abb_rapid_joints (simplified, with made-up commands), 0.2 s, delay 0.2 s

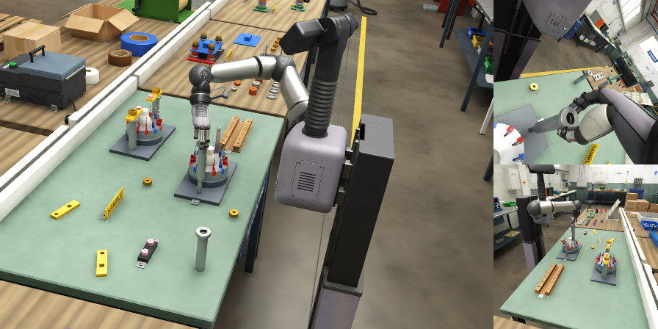R joints 127 62 61 113 -39 -74 -70, 377 -122 201, -1 -1 -100, -34 94 -1, 34, tips 14 14 105, 20 60 106, 5 61 105, -9 36 47. Torso joints 774. Base. Camera 36 1288 1000, 12 -85 -51, -97 -21 11
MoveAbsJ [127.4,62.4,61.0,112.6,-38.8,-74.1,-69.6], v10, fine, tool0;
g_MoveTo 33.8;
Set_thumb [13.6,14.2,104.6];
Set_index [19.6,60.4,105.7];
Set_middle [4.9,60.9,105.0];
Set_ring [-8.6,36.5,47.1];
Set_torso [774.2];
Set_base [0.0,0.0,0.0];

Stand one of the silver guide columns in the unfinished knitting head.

MoveAbsJ [122.5,62.9,57.0,114.8,-43.1,-67.3,-73.0], v150, fine, tool0;
g_MoveTo 19.3;
Set_thumb [14.6,27.3,102.5];
Set_index [18.7,53.1,104.4];
Set_middle [4.9,54.9,103.2];
Set_ring [-8.6,36.6,47.2];
Set_base [-0.2,-0.2,0.0];
